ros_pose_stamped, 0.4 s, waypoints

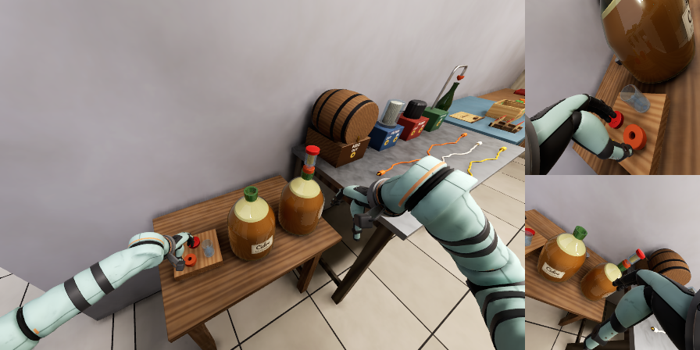R 385 -255 1041, 0 0 -100, 100 0 0, 81, tips 13 -10 103, 18 89 104, 3 90 105. L 516 174 774, 0 0 -100, -95 32 0, 49, tips 13 -9 105, 18 -70 105, 4 -72 105. Base. Camera 144 -15 1387, 77 -14 -63, -17 -99 2
right_pose: {position: {x: 0.3847, y: -0.2552, z: 1.0414}, orientation: {x: -0.707, y: -0.707, z: 0.001, w: 0.002}}
right_gripper: {position: 0.0806}
right_thumb: {thumb_x: 0.0126, thumb_y: -0.0103, thumb_z: 0.1033}
right_index: {index_x: 0.0178, index_y: 0.0890, index_z: 0.1043}
right_middle: {middle_x: 0.0034, middle_y: 0.0896, middle_z: 0.1053}
left_pose: {position: {x: 0.5160, y: 0.1735, z: 0.7736}, orientation: {x: 0.585, y: -0.811, z: -0.001, w: 0.001}}
left_gripper: {position: 0.0495}
left_thumb: {thumb_x: 0.0127, thumb_y: -0.0089, thumb_z: 0.1048}
left_index: {index_x: 0.0177, index_y: -0.0700, index_z: 0.1054}
left_middle: {middle_x: 0.0035, middle_y: -0.0719, middle_z: 0.1053}
base: {forward: 0.0000, left: 0.0000, turn_left: 0.000}

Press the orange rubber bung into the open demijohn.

right_pose: {position: {x: 0.3848, y: -0.2552, z: 1.0414}, orientation: {x: -0.707, y: -0.707, z: 0.001, w: 0.003}}
left_pose: {position: {x: 0.5167, y: 0.1711, z: 0.7261}, orientation: {x: 0.585, y: -0.811, z: 0.000, w: 0.000}}
left_gripper: {position: 0.0507}
left_thumb: {thumb_x: 0.0127, thumb_y: -0.0078, thumb_z: 0.1048}
left_index: {index_x: 0.0177, index_y: -0.0710, index_z: 0.1054}
left_middle: {middle_x: 0.0035, middle_y: -0.0716, middle_z: 0.1053}
base: {forward: -0.0001, left: 0.0000, turn_left: 0.000}
